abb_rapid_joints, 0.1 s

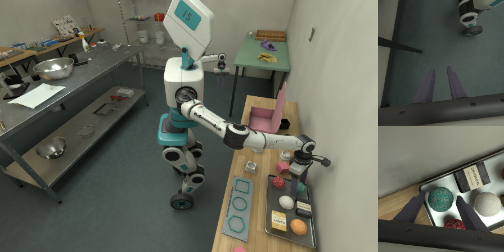R joints 94 55 -109 62 -93 70 -120, 578 -521 34, 15 -19 -97, -77 -64 0, 78. L joints -14 70 20 103 85 -98 -82, 341 472 29, 0 -21 -98, -100 -1 1, 30. Torso joints 337. Base. Camera 70 -1004 852, -1 76 -65, 100 -1 -3
T_ROB_R: MoveAbsJ [93.8,54.9,-108.6,62.3,-93.1,70.0,-119.9], vmax, fine, tool0;
T_ROB_R: g_MoveTo 77.7;
T_ROB_L: MoveAbsJ [-14.3,70.4,20.2,102.8,84.6,-97.7,-82.4], vmax, fine, tool0;
T_ROB_L: g_MoveTo 29.7;
Set_torso [336.8];
Set_base [0.0,0.0,0.0];

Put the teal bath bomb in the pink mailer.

T_ROB_R: MoveAbsJ [93.8,54.8,-108.6,62.2,-93.1,70.0,-119.9], vmax, fine, tool0;
T_ROB_R: g_MoveTo 58.7;
